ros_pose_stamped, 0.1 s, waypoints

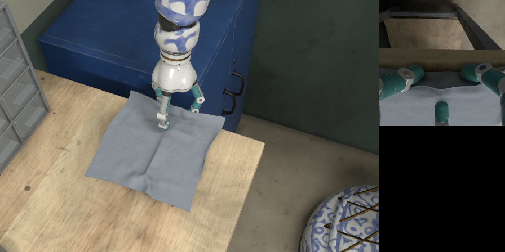R 708 251 23, 0 18 -98, -87 48 9, 52, tips 0 -33 147, 30 17 147, -30 17 147. Camera 452 781 760, 23 -56 -80, -93 -38 0
pose: {position: {x: 0.7084, y: 0.2510, z: 0.0228}, orientation: {x: -0.506, y: 0.858, z: 0.077, w: 0.044}}
gripper: {position: 0.0521}
thumb: {thumb_x: 0.0000, thumb_y: -0.0330, thumb_z: 0.1465}
index: {index_x: 0.0298, index_y: 0.0172, index_z: 0.1467}
middle: {middle_x: -0.0303, middle_y: 0.0172, middle_z: 0.1465}

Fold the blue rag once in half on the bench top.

pose: {position: {x: 0.7078, y: 0.2511, z: 0.0227}, orientation: {x: -0.506, y: 0.858, z: 0.078, w: 0.047}}
gripper: {position: 0.0432}
thumb: {thumb_x: 0.0000, thumb_y: -0.0279, thumb_z: 0.1465}
index: {index_x: 0.0247, index_y: 0.0141, index_z: 0.1468}
middle: {middle_x: -0.0263, middle_y: 0.0152, middle_z: 0.1465}
